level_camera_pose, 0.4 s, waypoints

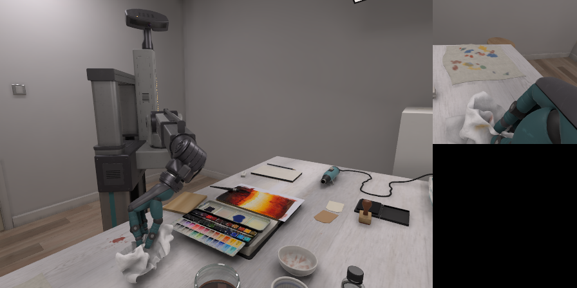R -165 325 475, 6 89 -44, -99 0 -14, 0, tips 16 41 123, 21 56 121, 4 50 124, -12 47 120, -28 50 106. Camera 383, 0 20 98, 100 0 0
R459581369506589456401500486000t500500500i500500500m500500500r500500500l500500500

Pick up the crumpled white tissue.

R471563378513592463407498463000t499502499i500493499m500498499
